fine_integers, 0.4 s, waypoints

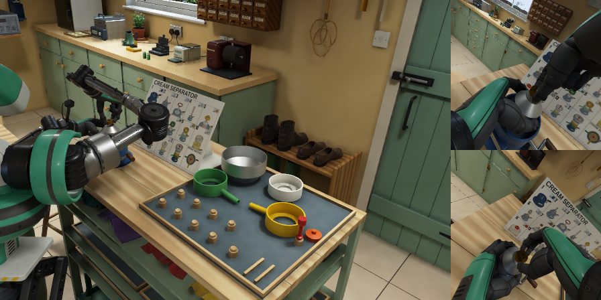R 560 -204 172, 0 0 -100, 77 -63 0, 22, tips 15 25 125, 24 64 125, 6 60 125, -10 43 56, -22 42 51. L 556 -201 118, 8 -89 -45, -100 -9 1, 62, tips 17 -10 124, 24 -87 125, 6 -87 125, -11 -43 56, -22 -42 51. Base. Camera -787 -567 738, 89 -6 -45, -4 -100 5
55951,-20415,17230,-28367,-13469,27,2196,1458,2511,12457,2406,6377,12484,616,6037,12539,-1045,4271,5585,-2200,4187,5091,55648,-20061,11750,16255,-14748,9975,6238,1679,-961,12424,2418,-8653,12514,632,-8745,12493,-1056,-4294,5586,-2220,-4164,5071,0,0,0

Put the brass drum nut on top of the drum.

56138,-20375,17210,-25837,-17859,40,2788,1435,2301,12476,2412,6715,12527,611,6423,12565,-1002,4130,5626,-2129,4089,5147,55658,-20121,11601,16319,-14798,10039,4736,1452,-3372,12052,2284,-7367,12427,613,-7474,12315,-1032,-4279,5574,-2181,-4165,5062,14,17,4
